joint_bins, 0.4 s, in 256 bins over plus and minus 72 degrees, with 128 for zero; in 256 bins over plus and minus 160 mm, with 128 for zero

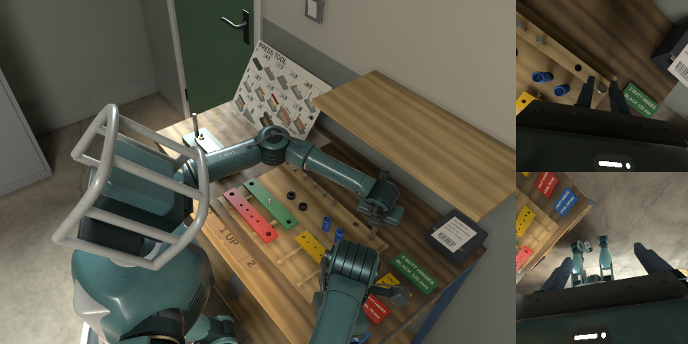R joints 140 43 -109 105 -51 98 -121, 375 -181 337, 0 0 -100, 0 -100 0, 110. L joints 96 19 -102 62 -104 87 -83, 636 197 125, 25 33 -91, 80 -60 0, 27. Torso joints 337. Base. Camera 194 -481 1055, 10 70 -71, 99 -14 0

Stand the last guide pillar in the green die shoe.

128 128 128 128 128 128 128 255 124 128 127 128 126 124 130 63 128 128 128 128
